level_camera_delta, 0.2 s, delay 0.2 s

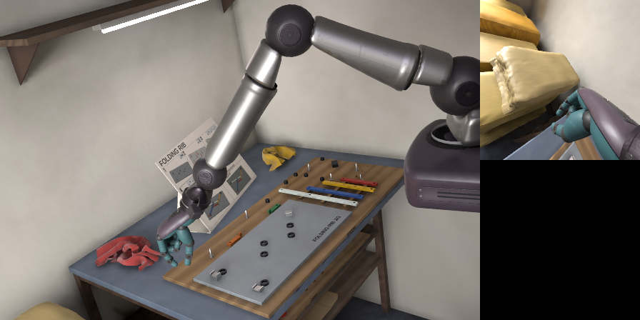R -268 669 1062, 0 100 0, -100 0 7, 7, tips 15 31 125, 15 62 125, 6 44 75, -10 40 67, -21 39 60. Base. Camera 1661, -7 38 92, 98 18 0

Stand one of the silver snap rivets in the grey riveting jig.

R500544500500500500501t500500500i500501500m500500499r500500499l500500499
